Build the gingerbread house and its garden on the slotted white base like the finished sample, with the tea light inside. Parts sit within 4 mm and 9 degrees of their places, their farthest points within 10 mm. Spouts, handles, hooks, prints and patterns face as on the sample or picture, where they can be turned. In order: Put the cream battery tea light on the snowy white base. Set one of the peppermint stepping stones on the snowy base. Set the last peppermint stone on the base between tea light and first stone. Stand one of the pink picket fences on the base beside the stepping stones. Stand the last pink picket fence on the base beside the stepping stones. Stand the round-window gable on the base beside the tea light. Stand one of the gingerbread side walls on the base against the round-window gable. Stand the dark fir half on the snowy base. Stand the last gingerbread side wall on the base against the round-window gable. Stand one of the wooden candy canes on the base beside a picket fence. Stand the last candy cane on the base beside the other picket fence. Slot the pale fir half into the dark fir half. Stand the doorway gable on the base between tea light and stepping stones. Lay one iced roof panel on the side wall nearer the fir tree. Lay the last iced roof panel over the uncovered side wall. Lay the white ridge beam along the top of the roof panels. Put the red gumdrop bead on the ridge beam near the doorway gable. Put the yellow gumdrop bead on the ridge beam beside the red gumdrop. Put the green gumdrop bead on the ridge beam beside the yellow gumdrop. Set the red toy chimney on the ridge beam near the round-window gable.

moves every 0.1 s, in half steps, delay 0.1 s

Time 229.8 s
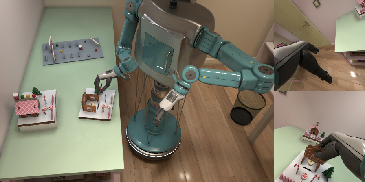C546 R463754482469589467405470506001t515538624i521554626m504554625e491743565 L543715415500600500568500573096t515512623i521394624m504394625e633662425

R500566500e502502518
R500554500e499500513
R499540502e501500509
R499522502
R500508500
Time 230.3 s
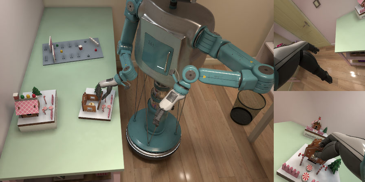C546 R463767482469589467405469506001t515538624i521554626m504554625e493743569 L543715415500600500568500573096t515512623i521394624m504394625e633662425

hold
hold
hold
R494502500499502502500
R489508500497502501500
R491512501
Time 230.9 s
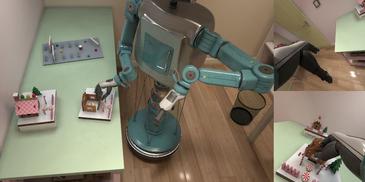C546 R462769482468589467405469507001t515538624i521554626m504554625e493743569 L543715415500600500568500573096t515512623i521394624m504394625e633662425

R495512502
R500508500
R500506500
R503502499499500502500
R502500501
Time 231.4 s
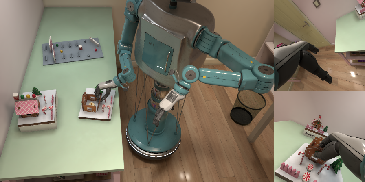C546 R462771482469589466405469507001t515538624i521554626m504554625e493743569 L543715415500600500568500573096t515512623i521394624m504394625e633662425

R500500500500500496500t502511497i499491496m501496498
R496500500500500489500
R489500500500500483500
R482500502501500477500
R478500502499500474500
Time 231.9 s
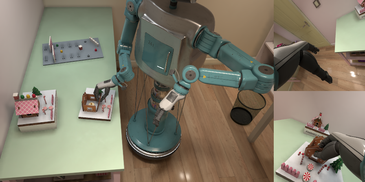C546 R461771482476591466403477508001t516538625i521553625m504554625e492743569 L543715415500600500568500573096t515512623i521394624m504394625e633662425

R478502502498500473500
R487504501498500482500
hold
hold
R500500500
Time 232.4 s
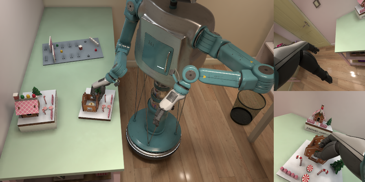C546 R458771482490593465401493508001t516538625i521553625m505554625e490742570 L543715415500600500568500573096t515512623i521394624m504394625e633662425

R500496500
R498492499
R500492500
R500494500
R500498500
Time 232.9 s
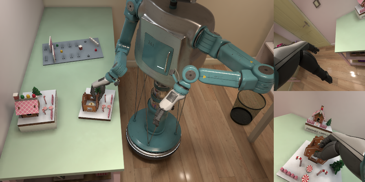C546 R458770482490593465401493508001t516538625i521553625m505554625e490742569 L543715415500600500568500573096t515512623i521394624m504394625e633662425

hold
hold
R506502500499500508500
R511502500500500515500e502500501
R515504500502500518500e503502499
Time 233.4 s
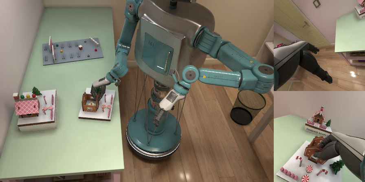C546 R458770482487593465401489508001t516538625i521553625m505554625e490743570 L543715415500600500568500573096t515512623i521394624m504394625e633662425

R513504499503500519500
R515504500503500519500
R513502499502500518500
R509504499500500511500
R504506500
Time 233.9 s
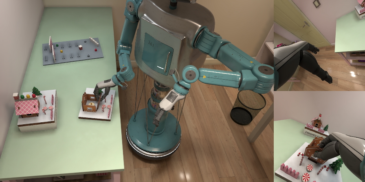C546 R461771482472590467404473507001t516538625i521553625m505554625e492743569 L543715415500600500568500573096t515512623i521394624m504394625e633663425

hold
R500504500
R502504501
hold
R500500500499500497500
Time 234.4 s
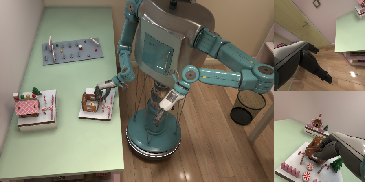C546 R462772482472590467404472507001t516538625i521553625m505554625e493743569 L543715415500600500568500573096t515512623i521394624m504394625e633663425

R496500500499500491500t501512496i499492497m500497499
R487500499500500483500
R480500501501500477500
R478504502500500472500
R478506502498500473500
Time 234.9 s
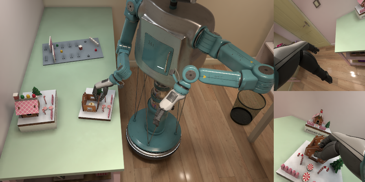C546 R460771482482592466402483507001t516538624i521554625m504554625e491743569 L543715415500600500568500573096t515512623i521394624m504394625e633663425

R485506500498500482500
hold
hold
hold
R500502500
R500498500500500500500
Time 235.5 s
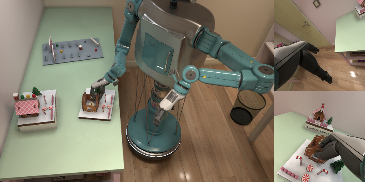C546 R458771482494593465400496507001t516538624i521554625m504554625e489743569 L543715415500600500568500573096t515512623i521394624m504394625e633663425

R500494500
R500492500
hold
hold
hold
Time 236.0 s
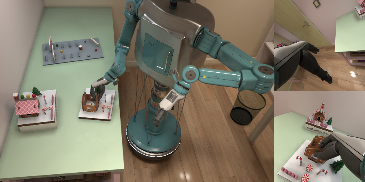C546 R458770482494593465400496507001t515538624i521554625m504555626e489743569 L543715415500600500568500573096t515512623i521394624m504394625e633663425

R504500500500500506500
R509502499499500513500
R511502500500500515500
R513502501502500516500
R513502501503500514500e502500501
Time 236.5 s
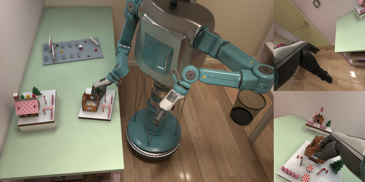C546 R459770482486593465401488507001t515538624i521554625m504555626e491743569 L543715415500600500568500573096t515512623i521394624m504394625e633663425

R513502501503500514500
R511502500500500515500
R511502500501500513500
R506504500501500509500
hold
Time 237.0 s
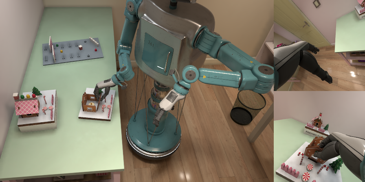C546 R461770482474591467403475507001t515538624i521554625m504555626e492743569 L543715415500600500568500573096t515512623i521394624m504394625e633663425

R500504500
R500504500
R502504501
hold
R500500500500500496500
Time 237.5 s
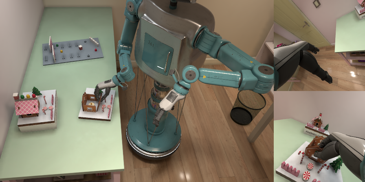C546 R462772482473590467404474507001t515538624i521554625m504555626e492743569 L543715415500600500568500573096t515512623i521394624m504394625e633663425

R496500500499500491500
R489500500500500483500
R482500502499500476500
R478502502498500471500
R478504502499500474500
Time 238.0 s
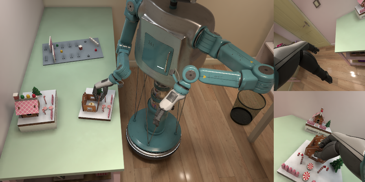C546 R460771482484593466401486507001t515538624i521554625m504555626e491743570 L543715415500600500568500573096t515512623i521394624m504394625e633663425

R485506500500500483500
hold
R500506500
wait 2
R500502500
R500496500500500500500
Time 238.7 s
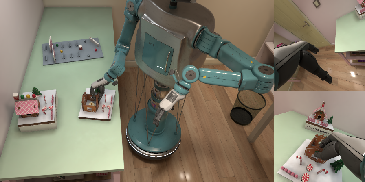C546 R458771483496594465400498507001t516538624i521554625m504555625e489742569 L543715415500600500568500573096t515512623i521394624m504394625e633663425

R498494499
R498492499
hold
R501498498
hold
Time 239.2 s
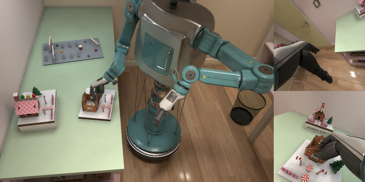C546 R457770483496594465400498507001t515538624i521554625m504555626e489742569 L543715415500600500568500573096t515512623i521394624m504394625e633663425

hold
hold
R504500500500500506500
R511502500501500513500
R513502501502500516500
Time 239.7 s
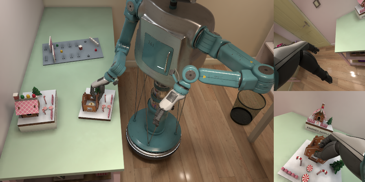C546 R458770482493593465400495507001t515538624i521554625m504555626e489742569 L543715415500600500568500573096t515512623i521394624m504394625e633663425

R511502500500500515500e502500501
R512502498500500515500
R512502498502500518500
R513502499502500518500
R513502501500500515500
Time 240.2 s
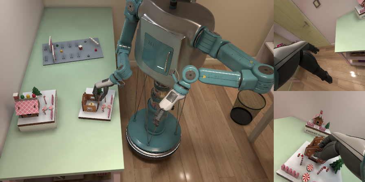C546 R460770482479592467402480507001t515538624i521554625m504555626e491743569 L543715415500600500568500573096t515512623i521394624m504394625e633663425

R506504500
R503506499
R500506500
R502504501
R502502501
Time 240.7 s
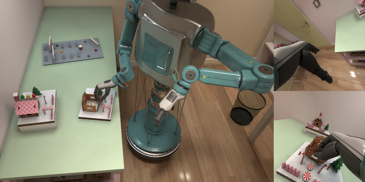C546 R462771482474591467403475507001t515538624i521554625m504555626e492743569 L543715415500600500568500573096t515512623i521394624m504394625e633663425

R503500499
R500500500500500496500
R496500500499500491500
R489500500500500483500
R480500501501500477500
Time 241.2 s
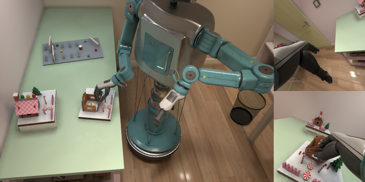C546 R462772482477591466403478507001t515538624i521554625m504555626e492743569 L543715415500600500568500573096t515512623i521394624m504394625e633663425

R478502502500500472500
R478504500498500473500
R487502501498500484500
hold
R500500500
